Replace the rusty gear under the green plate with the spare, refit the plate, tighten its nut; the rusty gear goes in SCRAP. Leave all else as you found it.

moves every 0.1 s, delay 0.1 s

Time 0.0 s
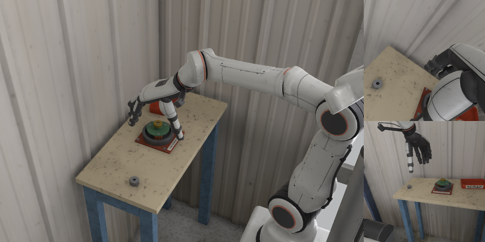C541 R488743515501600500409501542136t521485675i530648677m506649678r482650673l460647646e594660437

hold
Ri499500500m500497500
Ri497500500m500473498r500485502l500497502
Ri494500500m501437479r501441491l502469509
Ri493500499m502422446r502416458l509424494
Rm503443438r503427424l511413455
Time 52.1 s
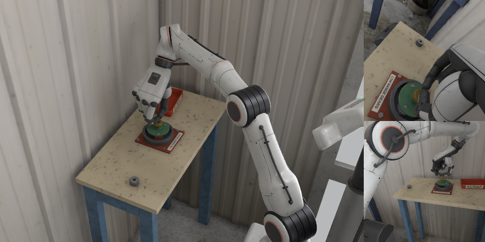C541 R487766550501600500445501416000t526556650i527575651m509564589r485561579l469559572e555701493

R506503470500522501500t498493505i498505506m500498517r500496514l501496512
R506504476500518501500t499496504i499502505
R503501489t499500503i499500503
Rt500505501i501496501r500500504
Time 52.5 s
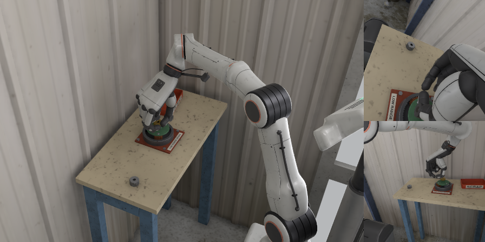C541 R489767541501600500427501432000t525553654i526577657m509561605r486557593l470555584e563691481

hold
R501499500500501500500t500498500i500504500
R501499500500507500500t500492500i498510499
R500499501500515500500t500486500i498515499
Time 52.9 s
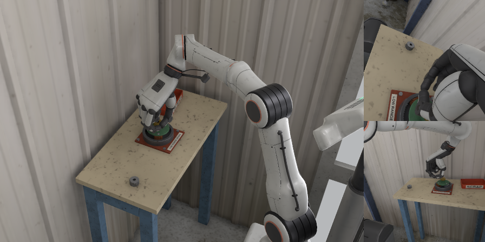C541 R489767541501600500426501433000t525555655i527577657m509562606r486557594l470555584e563691481

R500498503500527500500t499483502i497517500
R501498504501538501500
R501497504501542501500t499493501i499507500
R501497504501541501500t500498499
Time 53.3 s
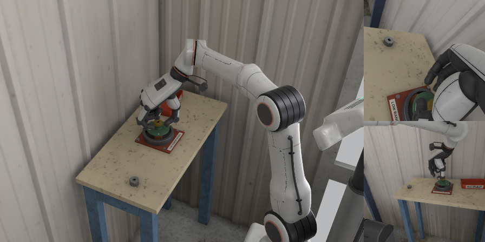C541 R489767543502600499404501473020t524538656i524595657m509562606r486557594l470555584e569686472

R500497504502537501500
R500497503502534501500t500500499
R500498503502531501500
R500498503502529501500
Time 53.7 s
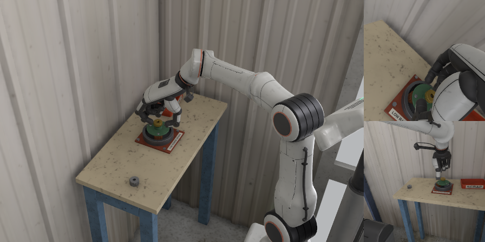C541 R489766545501600498404502528022t524536655i524597656m509562606r486557594l470555584e576682458

R500499502502526500500
R500499502501524500500
R500499502501524500500
R499498502501524499500
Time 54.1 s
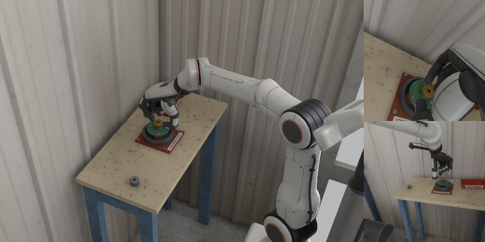C541 R489766546500600498422501563022t524536655i524597656m509562606r486557594l470555584e580681451

R499498502501523499500
R499499503501523500500
R500500503501524500500
R500500503501525499500
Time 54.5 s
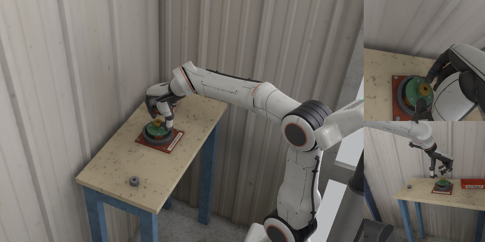C541 R488766548499600498454501589022t524536655i524597656m509562606r486557594l470555584e580681450

R500499503501528499500
R499499504501532499500
R499500505500536499500
R499501505500542499500
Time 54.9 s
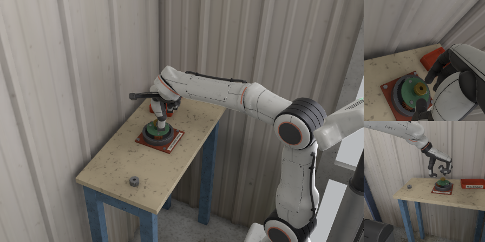C541 R488766549498600499493501600022t524536655i524597656m509562606r486557594l470555584e577681452

R499502506500546498500
R499503506500545498500
R500507505499538499500
R500511503499526499500
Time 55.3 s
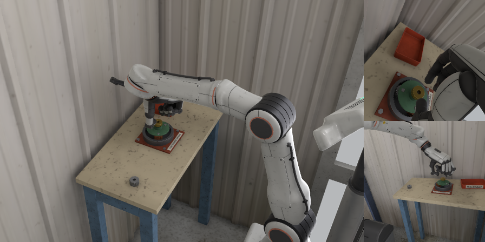C541 R488767552498600500561501579022t524536655i524597656m509562606r486557594l470555584e558687464

R500513501499515498500
R500512500
R501509500
R501504499500500500500
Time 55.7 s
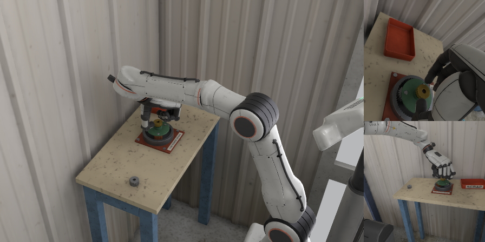C541 R488772553499600500571501570022t524536655i524597656m509562606r486557594l470555584e552690468

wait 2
R501499500
Rt501505500i501495500
hold
Ri500495500
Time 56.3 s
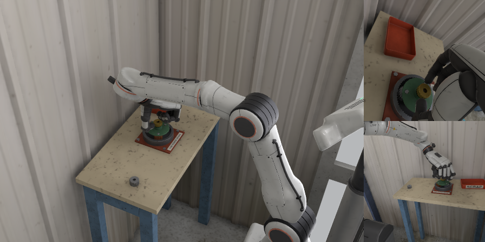C541 R488773552499600500571501570020t524537655i524596656m509562606r486557594l470555584e552690468

Rt500502500i500495500
Ri500495500
Rt499497500i500499500
Rt500502498i501496498m500500498r500500498l501501499
Rt501508496i502491495m500499495r500500496l501501497
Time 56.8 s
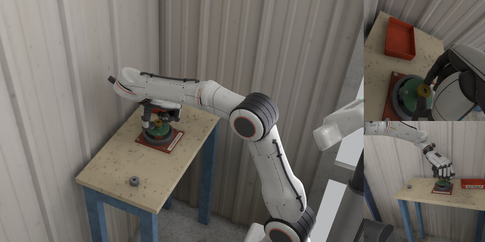C541 R488773553499600500571501570015t524540655i524591657m509562605r486557594l470555584e552690468

Rt501512495i502487494r500500496l501501496
Rm500500495r500500496
R501498500500494500500t501512496i502487495m500500495r500500496l501501496
R501498500500483500500r500501496
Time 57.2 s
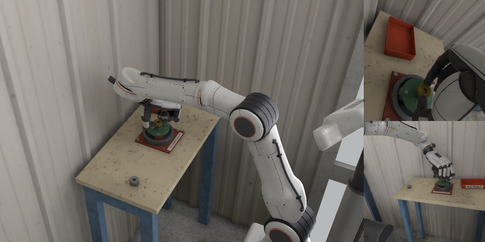C541 R488773553499600500570501571011t524543653i525589656m509561599r486557589l470556580e552690468

R501498500501471500500m500500496r500501496l500501497
R501499501501461500500m500500496r500501496l500501497
R501499501500456501500
R501499500500455501500m500500496r500501496l500501497
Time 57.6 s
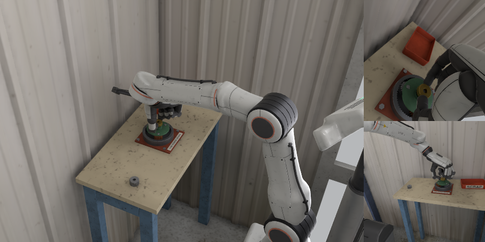C541 R488773553500600499529501596011t524543654i525589656m509561594r486558584l470558576e562685462

R500499500501458501500
R500499500501465501500m500501497r500501497l500501497
R501499500501472501500m500502498r499502498
R501499500501475502500
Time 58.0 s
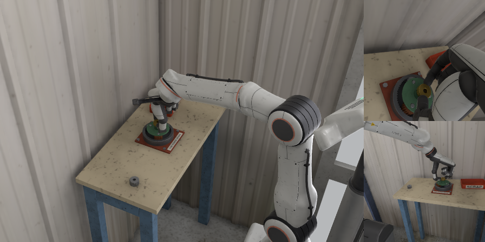C541 R488773553501600499472502596011t524543654i525589656m509562590r486559581l469559573e574682455

R501499500500476502500
R500499500500477501500m500501499r500502499
R500500500500478501500
R501500500500478501500
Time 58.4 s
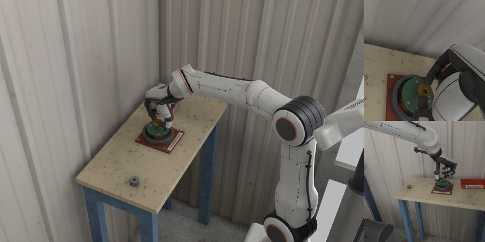C541 R488773554501600499436501577012t523543654i525589656m509564589r486561579l469559572e577682455

R501500501500478501500
R500500500500477501500
R500500500499475501500
R500500500499475501500
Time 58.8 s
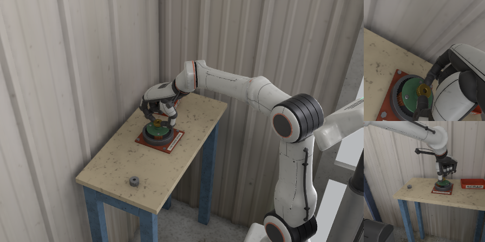C541 R488773554501600500416501554012t524543654i525589656m509564589r486561579l469559572e576682458

R500500500499474501500
R500499500499471500500
R499500500499467500500
R500500500499464500500
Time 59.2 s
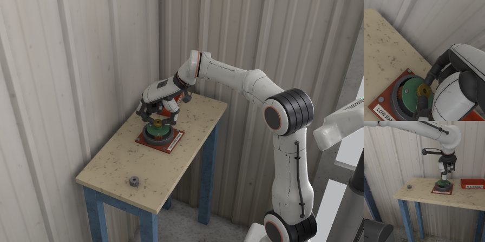C541 R487773554501600500400501507012t524543654i525588656m509564589r486561579l469559572e571685469

R500500499499460500500
R499500499498457500500
R499500499498456499500
R500500499498456499500
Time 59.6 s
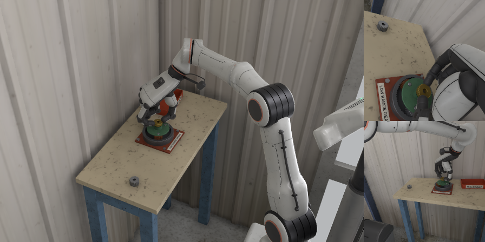C541 R487772554500600501411501454012t524543654i525588656m509564589r486561579l469559572e565691481

R500500499498460499500
R500500499498466499500
R500499499499478499500
R500497499499491498500
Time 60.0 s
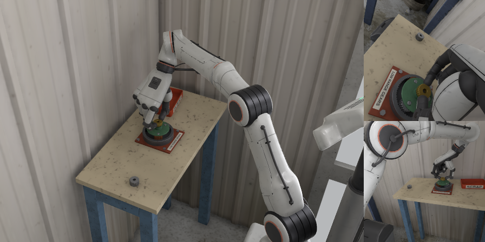C541 R486772554499600501450501414012t524543654i525588656m509564589r486561579l469559572e554703495

R501496499
hold
hold
hold
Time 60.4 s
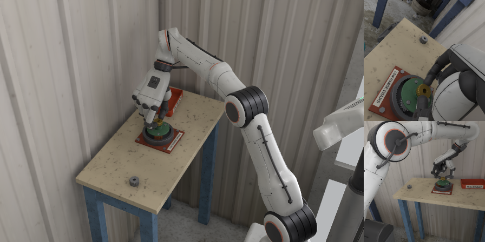C541 R486772554501600501453501412012t524543654i525588656m509564589r486561579l469559572e552705497

hold
hold
hold
R500498498
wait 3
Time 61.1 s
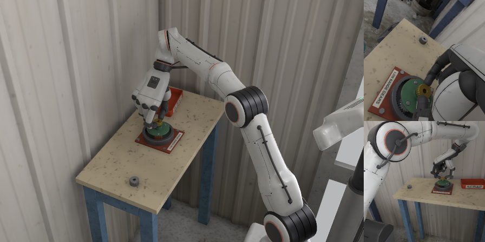C541 R486771553501600500453501412012t524543654i525588656m509564589r486561579l469559572e552705497

R500493500
R500486498500501500500
R502484492500505500500
R504486485500510500500
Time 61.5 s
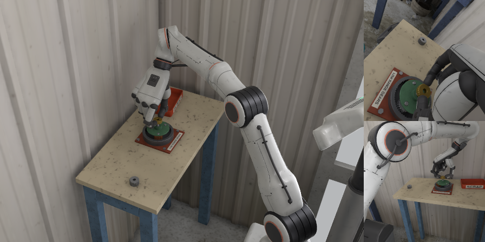C541 R486769553501600500452501412012t524543654i525588656m509564589r486561579l469559572e552705497

R506494476500516501500
R506501470500520501500
R507506467500523501500
R508512464500524501500
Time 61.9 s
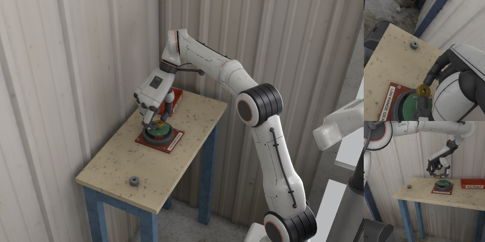C541 R488767544501600500434501425012t524543654i525588656m509564589r486561579l469559572e560694485

R508516462500525501500
R508522462500526501500
R508528464501525501500
R507531471501520501500
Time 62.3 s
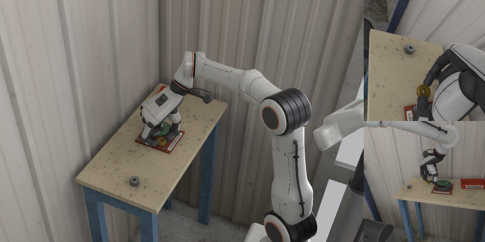C541 R491774528501600499411501455012t524543654i525588656m509564589r486561579l469559572e572684464

R504526483500511501500
R502519493500504501500
R501513499
R501508500
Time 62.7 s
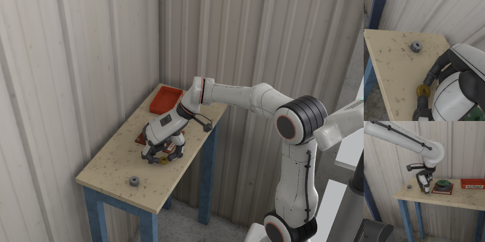C541 R493786520501600499403501474012t524543654i525588656m509564589r486561579l469559572e578681455

hold
hold
Rt501507498i501493498
Rt500501500i500499500
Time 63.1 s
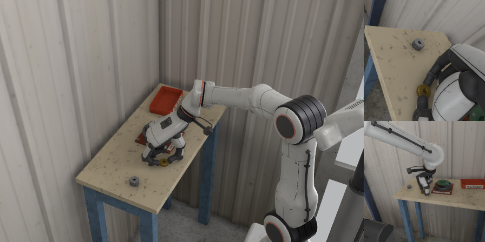C541 R493788520500600500403500474012t524543654i525588656m509564589r486561579l469559572e577682456

R500499500t500499500i500501500
R500497500t500498500i500501500
R500491500i500502499
R500483501500502500500t500498499i500502499
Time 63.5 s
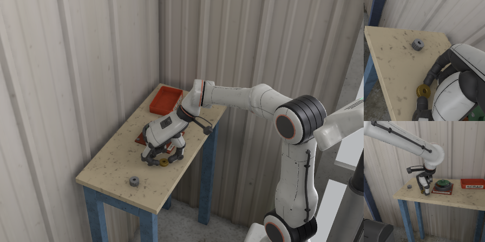C541 R493786520500600500404500474015t524541654i525590656m509564589r486561579l469559572e578681455

R499474510500511500500t500495500i499507500m500499505r500499502l500499502
R498469520500521500500m500499508r500497509l501497507
R497472527500528500500t500497501m500499508r500498506l501498505
R495476531500533500500m500500509r500496506l501498508
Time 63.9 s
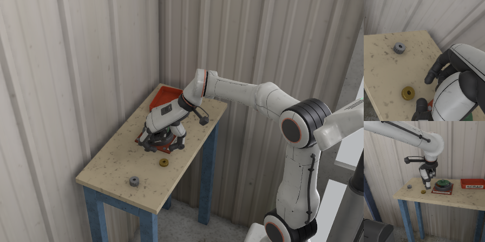C541 R492774528501600499400501502022t524536654i524597656m509563596r486559586l469557577e581681451

R495481531500533500500m500500508r500497505
R495485529501531500500m500499507l501499506
R496489528502529500500m500499504r500500503l501500503
R496491527502527500500r500501502l501500502
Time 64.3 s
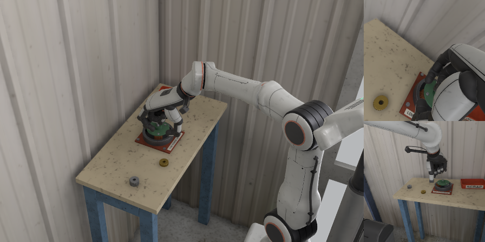C541 R490768539501600498410502543022t524536654i524597656m509562604r486556591l470556583e581681450

R496494526502527500500r500501502
R496498524502526500500r500501502l500500501
R496504520502521500500
R497512516502516500500
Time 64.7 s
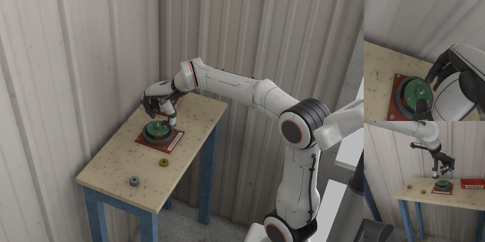C541 R488766550500600498433501575022t524536655i524597656m509562605r486557593l470556585e580681452

R499519508501509500500
R500521502
R501518500
R501513499
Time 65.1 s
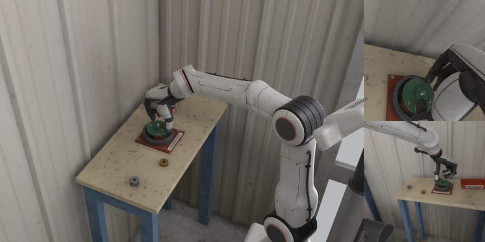C541 R487775554500600499442501582022t524536655i524597656m509562605r486557593l470556585e576682455

R501507499
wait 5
R501501500
hold
Ri500501500
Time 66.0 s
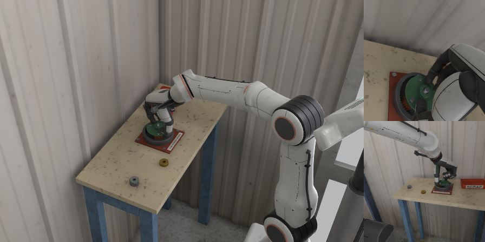C541 R488777554500600499442500582022t524536655i524597656m509562605r486557593l470556585e576682455

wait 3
R500501500
Ri499501501
hold
Ri499501502
hold
Rt500503500i500499501
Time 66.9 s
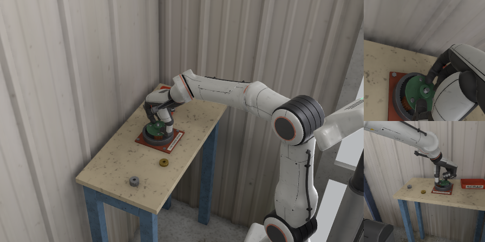C541 R487777554499600499442500582022t524536654i524597656m509562605r486557593l470556585e576682455

Rt501509500i501493500
Rt500501500i500499500
Rt501507497i502492497m500500498r500500498l501500498
Rt501514494i502486494m500500495r500500496l501500496
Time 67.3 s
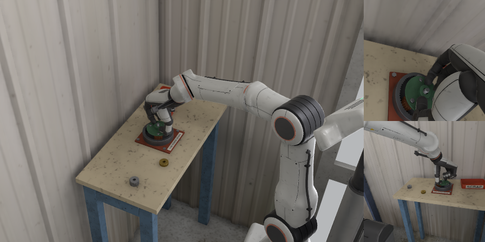C541 R487777554499600499442500582015t524540654i525593655m509562605r486557593l470556584e576682455

Rt503522491i504479491r500500496
Rt502515495i502488495m500500495r500500496l501501496
Rt502512497i502490497m500500496r500500496l501501496
R500498500t501511497m500500496r500501496
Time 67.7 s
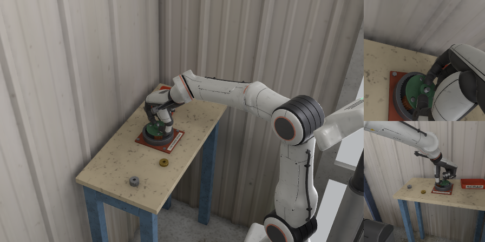C541 R488778554500600499442500582009t525545653i526588654m509562599r486557588l470556580e576682455

R500494501t501513495i501488495m500500496r500501496l500501497
R500489501t501515493i502486493m500500496r499501496l500501497
R500483500t502518492i503484492m500500496r499501496l500501497
R500480500t502519491i503483491m500500496r499501497l500501497
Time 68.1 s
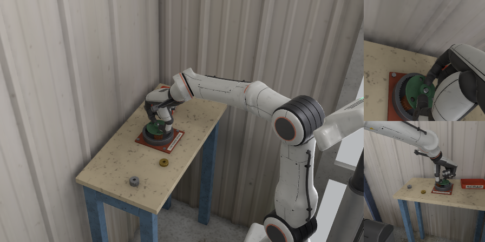C541 R488774554500600499442501582008t525546654i525588655m509562593r486558583l470558575e577682455

R500479500t502521491i504480491m500501497r500502498l500501497
R498479498t502520491m500501497r500502498l500501498
R491483491i504481491m500502498
R484489483t502518492i502482491r499502499
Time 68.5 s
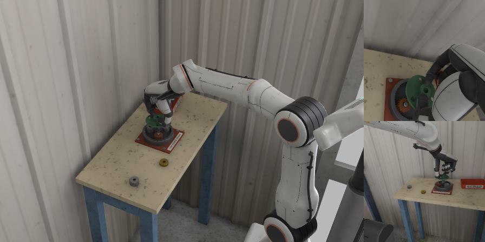C541 R486766552500600499442500582008t524546654i526588656m509563589r486560580l469559573e578681453

R474499473t502517493i502483492r499502499
R467508466t502516493i502484492
R464518463t502515494i503485493
R466523465t502514494i502486493
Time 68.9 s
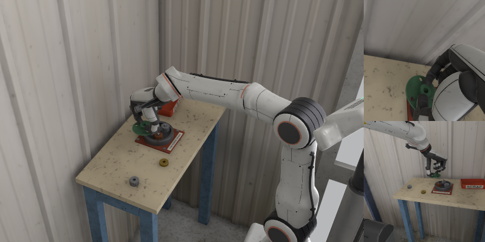C541 R473770539500600500442500582009t524546654i525588656m509564589r485561580l469559572e575681453

R471528470
R477529476t501513495i502487494
R488526486
R496520495
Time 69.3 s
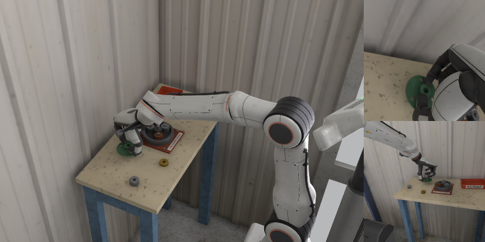C541 R463781528501600500442501582009t525546654i525588656m509564589r485561580l469559572e570682454

R500513499
R501508500
R501503500
Rt501513495
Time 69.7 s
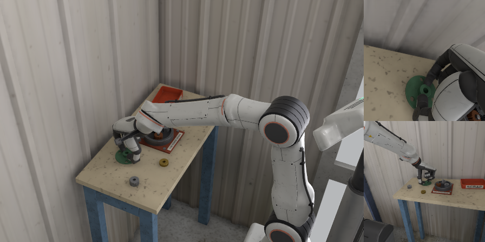C541 R462787528500600499442501581009t525545654i525588656m509564589r485561580l469559572e568683455

hold
hold
R501500500
R501501500
hold
R501501500
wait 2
Rt500507497i501493497
Rt500500501i500499500
R501500500t500499500i500501500
R501498500t500498500i500502500
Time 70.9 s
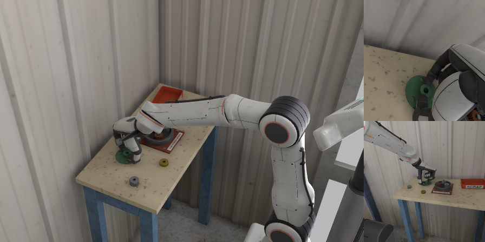C541 R462787528500600499442500581011t524544655i525589656m509564589r485561580l469559572e568683455

R501491500i500502500
R501482500t500498500i500502500
R504474504t499493500i499507500m500499506r500497504l501498503
R509472508i499506500m500499508r501496505l500498504
